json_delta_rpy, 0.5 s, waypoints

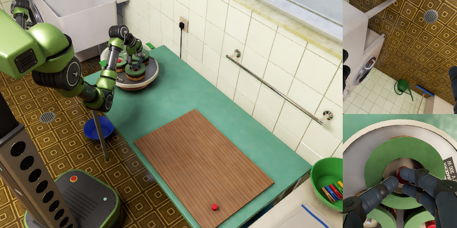R 624 -99 977, 0 0 -100, -90 44 0, 2, tips 0 -10 145, 12 9 146, -12 10 146. L 532 686 953, 33 34 -88, -94 6 -33, 126, tips 0 75 145, 12 -74 147, -12 -74 147. Base. Camera -372 -949 1981, 58 36 -73, 53 -85 0

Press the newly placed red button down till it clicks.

{"right": {"position": {"x": 1.0, "y": 0.2, "z": -10.6}, "grip": 0.03, "thumb": {"thumb_x": 0.0, "thumb_y": -0.4, "thumb_z": 0.0}, "index": {"index_x": 0.0, "index_y": 0.3, "index_z": 0.2}, "middle": {"middle_x": 0.0, "middle_y": 0.6, "middle_z": 0.2}}, "left": {"position": {"x": 0.1, "y": 0.2, "z": -0.2}}, "base": {"forward": 0.0, "left": 0.1, "turn_left": 0.0}}
